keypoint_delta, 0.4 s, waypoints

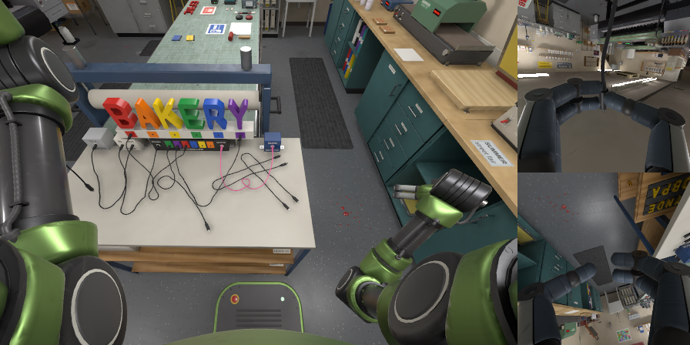R 485 585 318, -11 86 49, -98 -19 11, 18, tips 0 -18 130, 12 17 130, -12 17 130. L -562 -122 390, -66 21 72, -74 0 -67, 2, tips 0 9 125, 12 -10 130, -12 -10 130. Base. Head 0 55. Camera 747, 0 82 57, 100 0 0

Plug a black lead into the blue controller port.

R500500500505501499496499500t500500500i500501500m500501500 L510460502503498504496498498t500484489i500515490m500517489 B500500500
